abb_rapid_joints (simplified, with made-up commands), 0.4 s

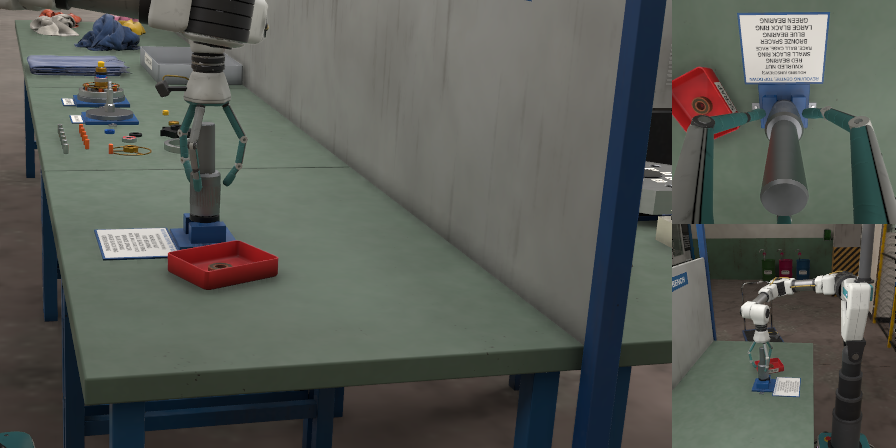R joints 84 27 -95 98 -98 83 -164, 459 -8 119, 0 0 -100, 57 82 0, 64, tips 0 -39 199, 34 19 199, -33 19 199. Torso joints 418. Base. Camera -57 -1966 610, 36 89 -27, 93 -36 5
MoveAbsJ [83.8,27.3,-95.3,98.2,-97.7,82.6,-163.6], v10, fine, tool0;
g_MoveTo 64.3;
Set_thumb [0.0,-38.8,199.3];
Set_index [33.5,19.1,199.4];
Set_middle [-33.0,19.4,199.4];
Set_torso [418.5];
Set_base [0.0,0.0,0.0];

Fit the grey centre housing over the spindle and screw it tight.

MoveAbsJ [83.7,27.3,-95.4,98.2,-97.7,82.7,-163.6], v10, fine, tool0;
g_MoveTo 51.4;
Set_thumb [0.0,-30.8,199.3];
Set_index [26.0,15.1,199.4];
Set_middle [-26.0,14.9,199.4];
